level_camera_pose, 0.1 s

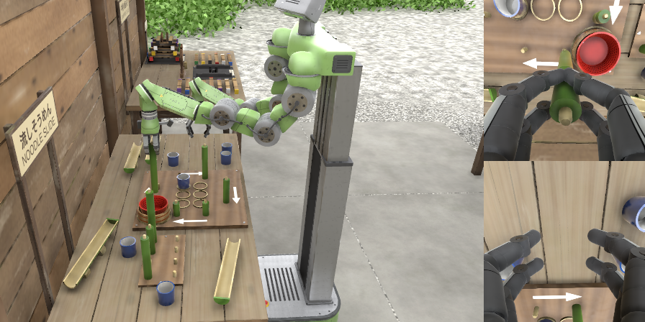R -195 955 2089, 0 100 0, 100 0 8, 51, tips 19 -33 147, 18 34 146, -18 34 146, -18 -34 147. L -337 818 1605, 1 100 0, 8 0 -100, 0, tips 20 4 145, 18 -5 145, -18 -4 144, -18 6 144. Base. Camera 1086, 1 47 88, 100 -3 0
R451739772500600500600500508051t500500500i500500500m500500500r500500500 L416704651501600500508500400000t500500500i500500500m500500500r500500500 B500500500

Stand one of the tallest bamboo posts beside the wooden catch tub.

Ri500501500 L415709651500600500508500400001t499473481i500538471m500536473r500465475
